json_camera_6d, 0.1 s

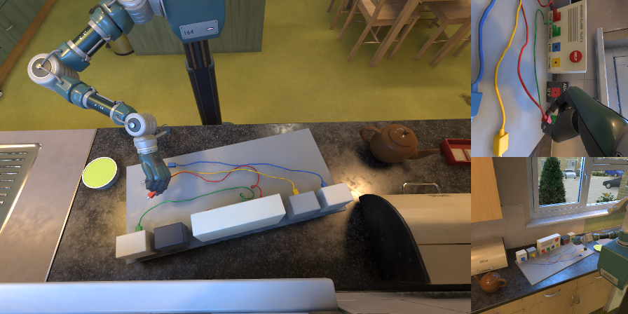R -270 111 723, -39 81 44, 79 54 -29, 4, tips 15 33 124, 16 59 125, 7 44 66, -10 41 58, -21 40 53. Base. Camera 769, -3 -46 -89
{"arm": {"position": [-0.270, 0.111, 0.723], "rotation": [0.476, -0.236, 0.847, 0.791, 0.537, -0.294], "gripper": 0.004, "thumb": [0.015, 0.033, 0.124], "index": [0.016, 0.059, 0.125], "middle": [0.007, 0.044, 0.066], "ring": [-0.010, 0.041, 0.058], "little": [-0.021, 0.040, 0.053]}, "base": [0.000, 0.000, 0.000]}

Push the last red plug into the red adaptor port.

{"arm": {"position": [-0.246, 0.118, 0.709], "rotation": [0.317, -0.324, 0.891, 0.919, 0.339, -0.204], "gripper": 0.000, "thumb": [0.017, 0.046, 0.120], "index": [0.018, 0.045, 0.120], "middle": [0.007, 0.044, 0.064], "ring": [-0.010, 0.041, 0.057], "little": [-0.021, 0.041, 0.052]}, "base": [0.000, 0.000, 0.000]}
